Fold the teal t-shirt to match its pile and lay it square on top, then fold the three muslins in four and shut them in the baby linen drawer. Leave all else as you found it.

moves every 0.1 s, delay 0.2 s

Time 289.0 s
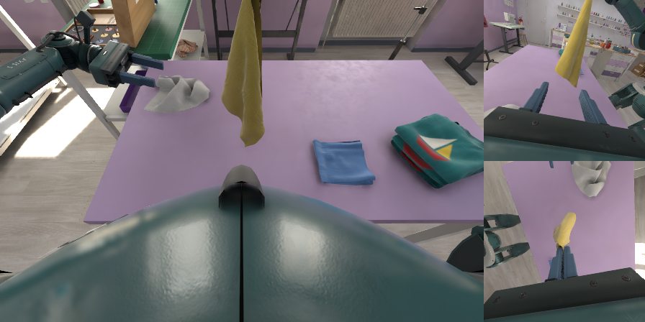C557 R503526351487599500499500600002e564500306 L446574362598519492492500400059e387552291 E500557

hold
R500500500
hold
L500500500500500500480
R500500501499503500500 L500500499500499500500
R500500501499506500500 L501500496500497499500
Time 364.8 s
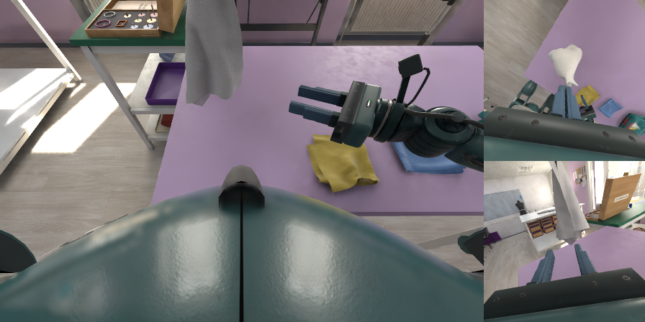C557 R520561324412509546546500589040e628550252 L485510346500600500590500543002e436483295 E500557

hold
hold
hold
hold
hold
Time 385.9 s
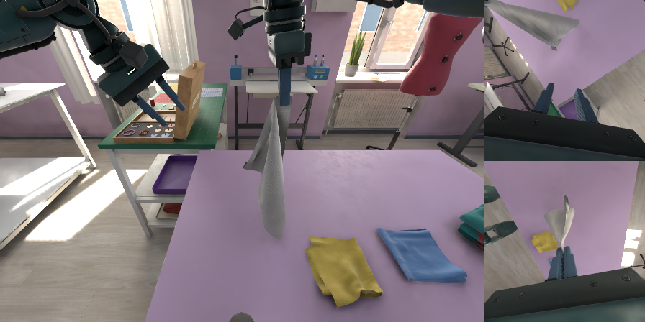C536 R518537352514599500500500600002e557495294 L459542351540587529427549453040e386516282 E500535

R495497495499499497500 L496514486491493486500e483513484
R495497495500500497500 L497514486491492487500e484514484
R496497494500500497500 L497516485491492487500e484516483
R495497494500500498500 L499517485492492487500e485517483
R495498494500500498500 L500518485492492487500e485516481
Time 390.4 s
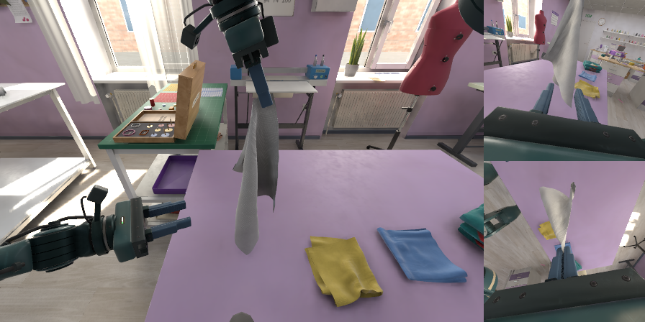C536 R507532337537593500499500600002e544489288 L467584319590511542543500409040e364555248 E500535

hold
hold
hold
hold
hold
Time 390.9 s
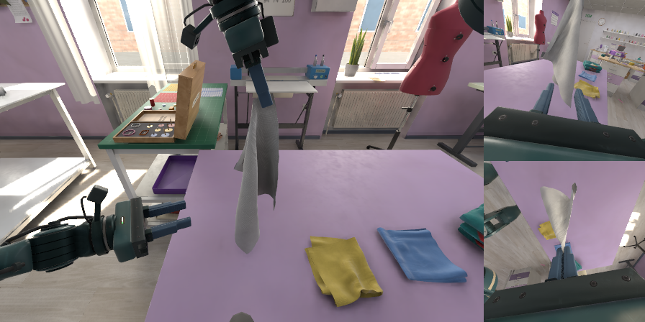C536 R507532337537593500499500600002e544489288 L467584319590511542543500409040e364555248 E500535

hold
hold
hold
hold
hold
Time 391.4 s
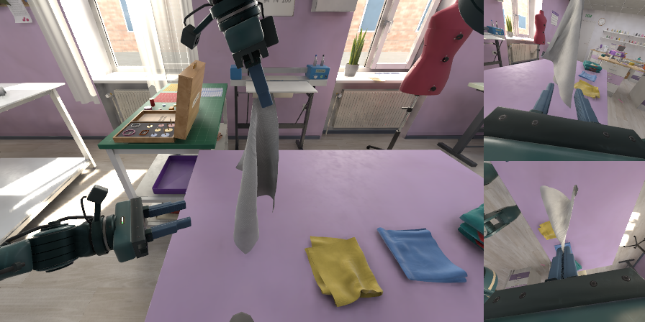C536 R507532337537593500499500600002e544489288 L467584319590511542543500409040e364555248 E500535

hold
hold
hold
R500500501500497500500 L500499501500500500494
R500500502500494499500 L499499501
R500500502500490499500 L499498501500501500500
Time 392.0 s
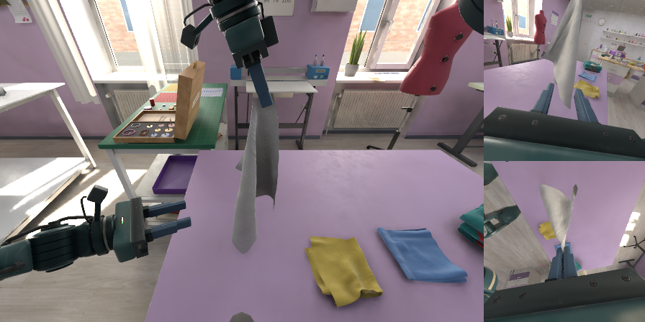C536 R507532337537593500499500600002e544489288 L467584319590511542543500409040e364555248 E500535

R500500502500487500500 L499497501
R500499503500486500500 L499496502500501500500
R501499504500486500500e505496497 L499497502500501500500
R500500504500486500500e505496497 L498497502500501499500
R500500504500486500500e506497498 L499496501500502499500
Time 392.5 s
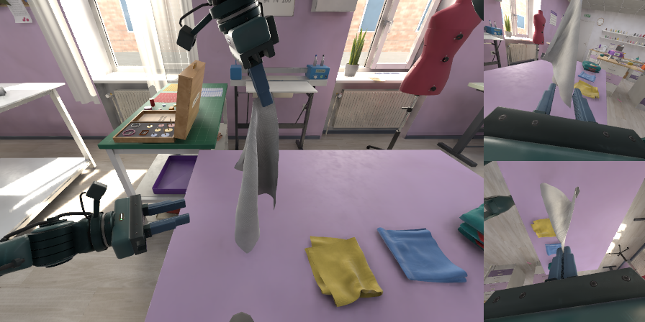C536 R507532339537593508479500598002e545489288 L467583320591511541541500409034e364554249 E500535

R500500504500486500500 L499495502
R500500505500486500500 L499496502500501500500
R500500505500486500500 L498496502500501500500
R500500505500486500500 L498495502
R500500504500486500500 L498495502500501500500
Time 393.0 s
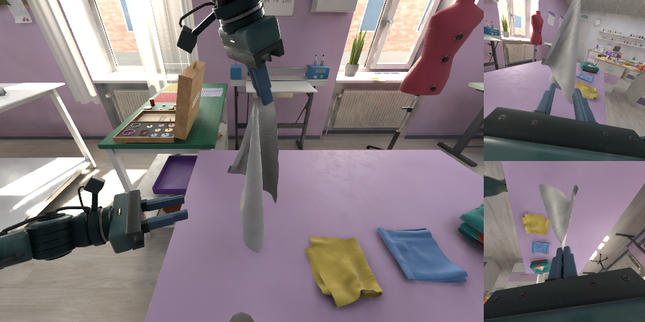C536 R507532341534593517455500590002e549487287 L466581321592510539539500408034e364553249 E500535

R500500505500486500500 L499496502500502500500
R500500505500486500500 L498495503500502499500
R500500505500486500500 L498495502
R500501505500486500500 L498495502501501500500
R500500505500486500500 L499495502501501500500
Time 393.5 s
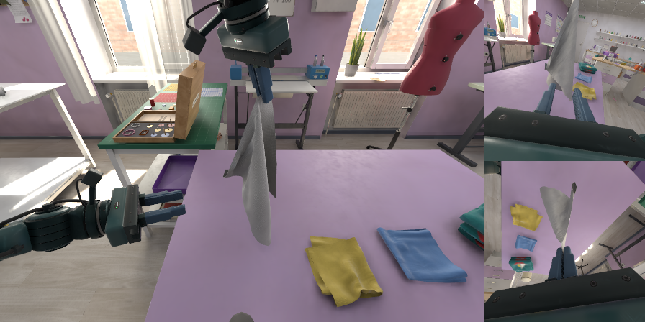C536 R507532343529593524436500577002e553487288 L465578322593509536537499407034e364552250 E500535

R500500505500486500500 L499495503500501499500
R500500504500486499500 L499496502500501499500
R501500504500487499500 L499496502500501500500
R500500504500486500500 L498496502500502500500
R500500504500486500500 L499496502
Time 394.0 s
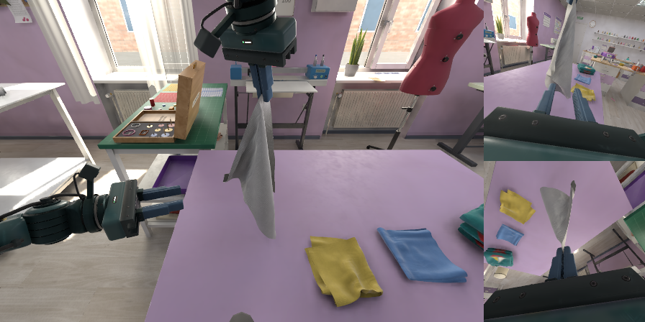C536 R507532346522593531418501557002e558488288 L465576323593508535535500406034e364551250 E500535

R500500504500486500500e509500499 L499497502
R500500503500486500500 L499497501500501499500
R500499503500487500500 L499497501
R500500503500489500500 L499497501500501500500
R500500502500492500500 L499497501501501500500
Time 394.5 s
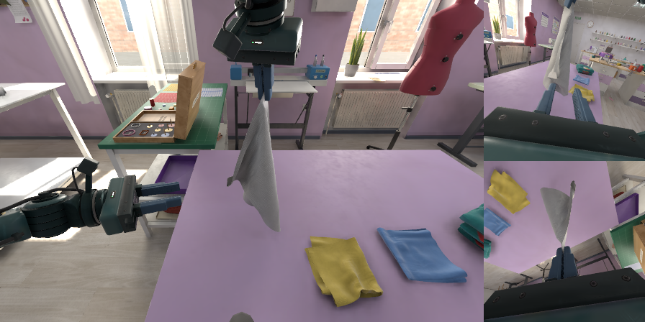C536 R507532348513593535406501534002e563489288 L464574324594508533533500405034e364550251 E500535

hold
hold
hold
hold
hold
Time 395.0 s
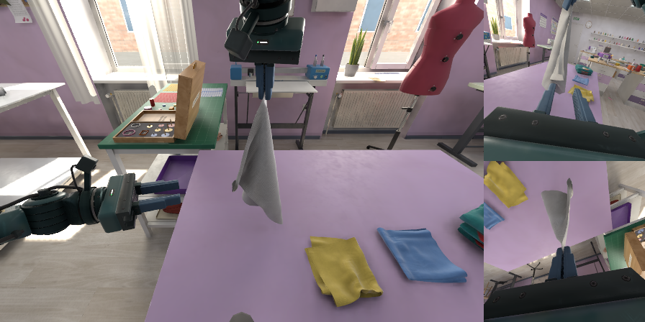C536 R507532348510593536403501525002e565490289 L464573325595507532532500405034e364550251 E500535

hold
R500500501
hold
hold
hold
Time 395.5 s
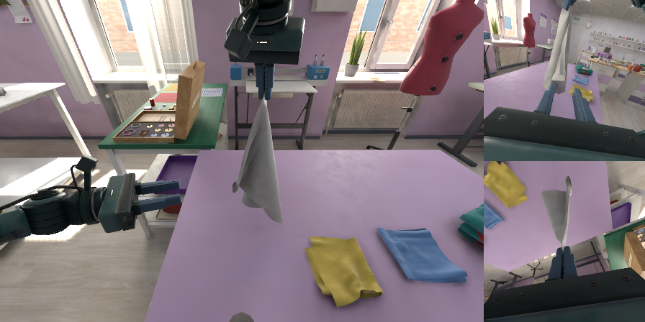C536 R507532349510593536403501525002e565490289 L464573325595507532532500405034e364550251 E500535

hold
hold
hold
hold
hold
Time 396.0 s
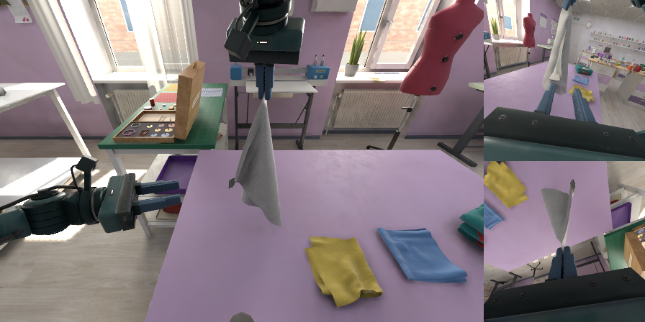C536 R507532349510593536403501525002e565490289 L464573325595507532532500405034e364550251 E500535

hold
hold
hold
hold
hold
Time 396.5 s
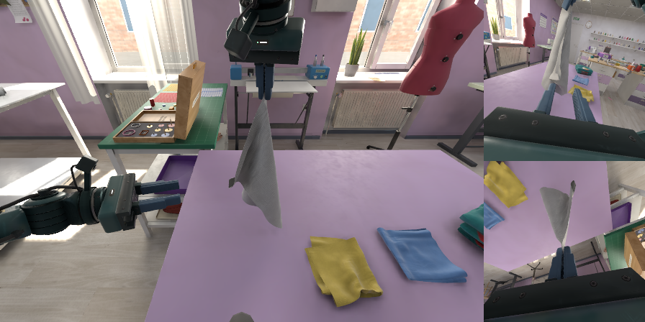C536 R507532349510593536403501526002e565490289 L464573325595507532532500405034e364550251 E500535

hold
hold
hold
hold
hold
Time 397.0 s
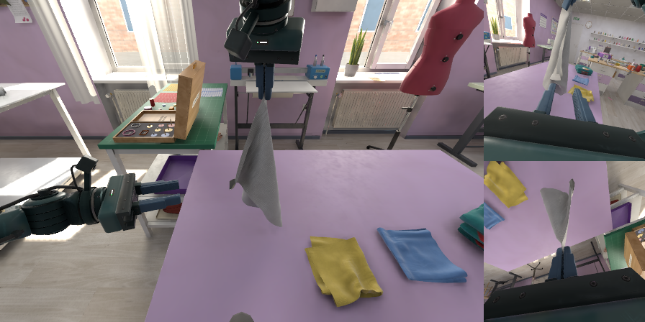C536 R507532349510593536403501526002e565490289 L464573325595507532532500405034e364550251 E500535

hold
hold
hold
hold
hold
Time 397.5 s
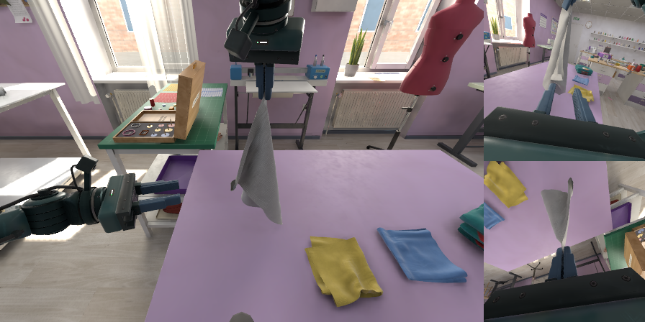C536 R507532349510593536403501526002e565490289 L464573325595507532532500405034e364550251 E500535

hold
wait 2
R500500500500502500500 L502500501500499500488
R500500500500505500500 L504499502500497500500
R500500500500508500500 L505499502500494500500
R500500500500510500500 L505498502500493500500
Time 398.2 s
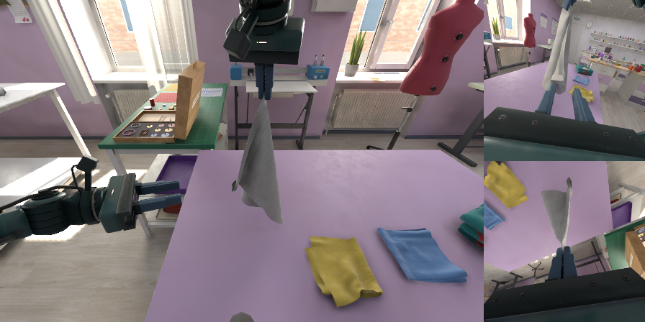C536 R507532349511593536404501527002e565490289 L464573325594507533533500405027e364550251 E500535

R500500499500512500500 L506498503500492499500
R500500500500512500500 L507498504500492499500
R500500500500512500500 L507499504500492500500
R500500500500512500500 L507499505500492500500
R500500500500512500500 L507498505500492500500
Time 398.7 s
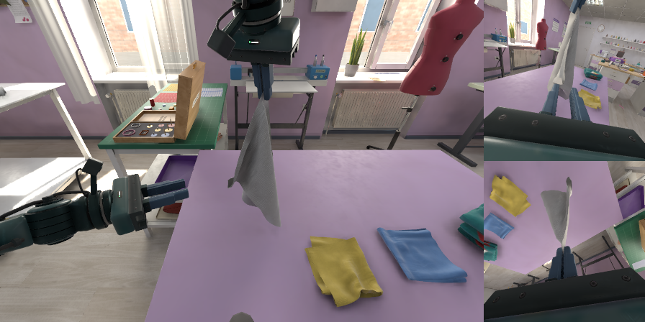C536 R507532349518593533411501546002e561489289 L467572326589506545545500411022e364552251 E500535

R500500500500512500500 L507498504500492500500
R500500500500512500500 L508498504501492500500
R500500500500512500500 L507499505501492500500
R500501500500512500500 L506499506500492500500e509529499
R500501500500512500500 L505499505500492500500e510530498
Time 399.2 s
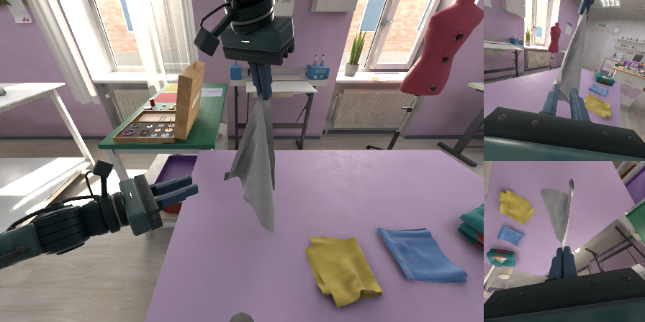C536 R507532349524593529423501564002e555489289 L471571329582506557557500418022e366561251 E500535

R500500500500512501500 L505500504500492500500e512530498
R500500500501512501500 L503499505500492499500e512527498
R500500500501510500500 L503499505500494499500e511522499
R500500500500507500500 L502499503500496500500e509516500
L502499502501497500500e505509501
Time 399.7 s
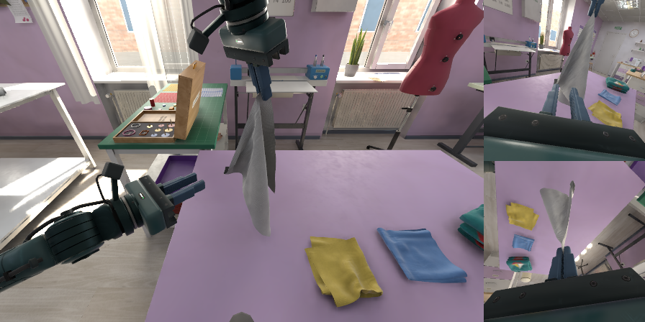C536 R507532349529593524438500579002e551490290 L473571332573506569569499427022e371576250 E500535

Le502503501
L501500500500500500500
hold
hold
hold
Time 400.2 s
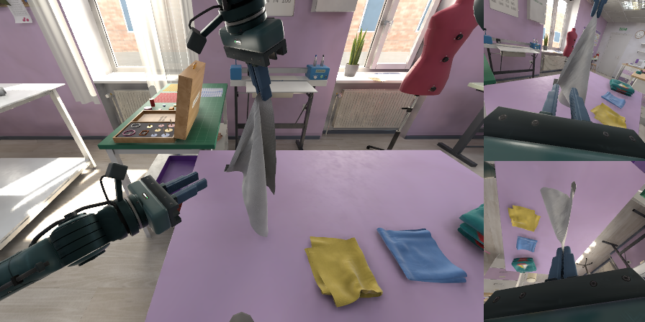C536 R507532349530593522442500581002e549490290 L474571332570506571571500430022e374580251 E500535

hold
R500500500500501500500
hold
hold
hold
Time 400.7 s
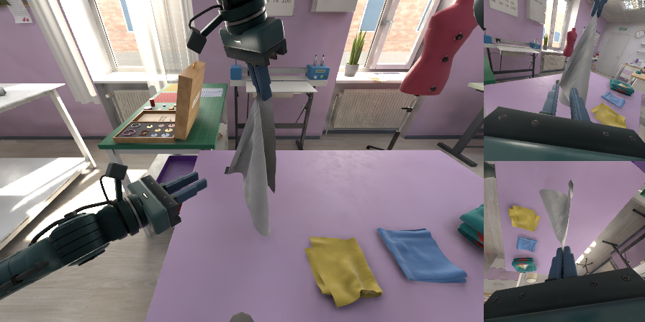C536 R507532349530593522442500582002e549490290 L474571332570506571571500429022e374579251 E500535

hold
hold
hold
hold
L503500502
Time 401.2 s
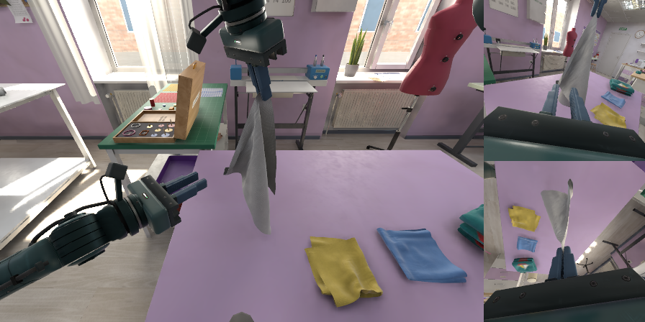C536 R507532349530593522442500582002e549490290 L474571332570506571571500429022e374579251 E500535

L506500505500500499500
L509500509
L511501511
L512501512
L513501512
L515500513e516512516
